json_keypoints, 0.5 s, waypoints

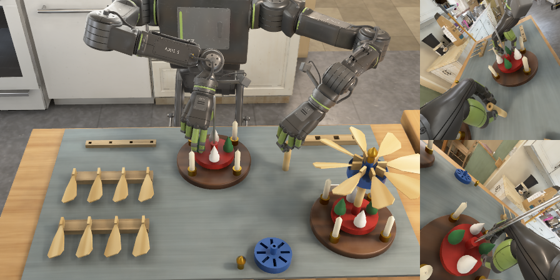R 478 17 84, 7 -11 -99, 99 -14 8, 32, tips 15 23 124, 24 70 125, 6 70 125, -10 40 66, -22 39 59. L 489 258 103, -8 -5 -100, -58 82 0, 10, tips 15 -33 124, 23 -57 125, 6 -59 125, -10 -40 65, -21 -39 59. Base. Camera 1512 104 1008, -75 -4 -66, -6 100 0
{"right": {"points": [470.1, 30.4, 203.1, 452.4, 20.8, 81.9, 504.0, 13.7, 86.2], "thumb": [15.0, 23.2, 124.3], "index": [23.7, 70.5, 125.5], "middle": [6.4, 70.4, 125.4], "ring": [-9.8, 40.0, 65.5], "little": [-21.6, 39.3, 58.7]}, "left": {"points": [497.7, 263.7, 222.6, 479.8, 270.1, 103.2, 497.3, 245.3, 103.1], "thumb": [15.1, -32.8, 124.5], "index": [23.5, -57.2, 125.5], "middle": [6.2, -59.0, 125.1], "ring": [-9.7, -40.0, 65.1], "little": [-21.4, -38.8, 58.9]}, "base": [0.0, 0.0, 0.000]}

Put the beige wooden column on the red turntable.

{"right": {"points": [463.7, 13.4, 248.8, 445.2, 3.8, 127.8, 497.4, -0.7, 131.5], "thumb": [14.7, 23.3, 124.3], "index": [23.9, 71.1, 125.5], "middle": [6.5, 70.5, 125.4], "ring": [-9.8, 40.0, 66.5], "little": [-21.5, 39.6, 59.6]}, "left": {"points": [494.4, 251.3, 279.6, 479.5, 253.5, 160.1, 491.0, 237.1, 160.1], "thumb": [17.0, -47.4, 119.6], "index": [22.7, -49.2, 123.3], "middle": [6.0, -50.9, 122.1], "ring": [-9.6, -39.8, 59.2], "little": [-19.8, -39.8, 54.4]}}
